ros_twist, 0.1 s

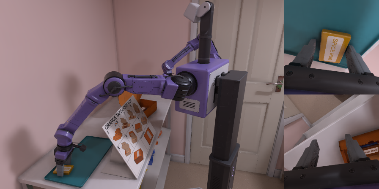R 413 -228 180, 0 0 -100, 0 100 0, 60. L 479 657 21, 17 12 -98, -55 83 0, 69. Base. Camera -318 972 671, 60 -72 -34, -78 -63 -4

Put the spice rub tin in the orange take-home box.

right_twist: {linear: {x: 0.000, y: 0.000, z: 0.000}, angular: {x: 0.00, y: 0.00, z: 0.00}}
right_gripper: {position: 0.060}
left_twist: {linear: {x: 0.000, y: 0.000, z: 0.000}, angular: {x: 0.00, y: 0.00, z: 0.09}}
left_gripper: {position: 0.029}
cmd_vel: {linear: {x: 0.000, y: 0.000}, angular: {z: 0.00}}
